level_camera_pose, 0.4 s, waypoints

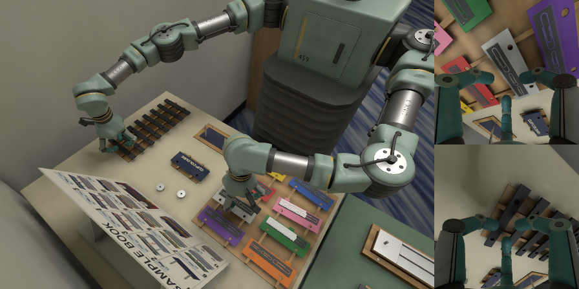R -337 685 560, 7 99 8, 62 -10 78, 30, tips 0 -23 132, 20 11 132, -20 11 133. L 71 677 350, 5 100 6, -61 8 -79, 45, tips 0 31 133, 26 -15 133, -26 -15 133. Base. Camera 708, 1 77 64, 100 -1 0
R416671390507599508562490578030t500500500i500500500m500500500 L518669337505600506439508421045t500500500i500500500m500500500 B500500500

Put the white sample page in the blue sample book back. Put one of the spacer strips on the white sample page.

R416677390506600507561491579030t500500501i499500500 L518675337504600506439507421045
